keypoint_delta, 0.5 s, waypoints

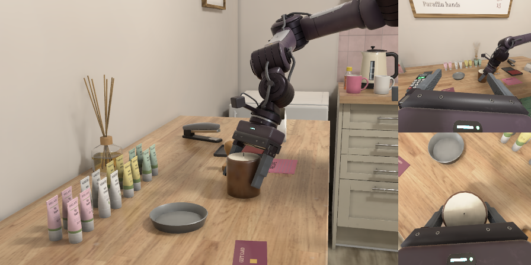R 89 321 957, -40 88 -28, -57 0 82, 87. L 314 104 702, -90 8 44, 45 12 89, 110. Camera 361, 0 22 97, 100 2 0

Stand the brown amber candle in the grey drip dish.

R499492501485500521516500476 L500500500500500500500500500
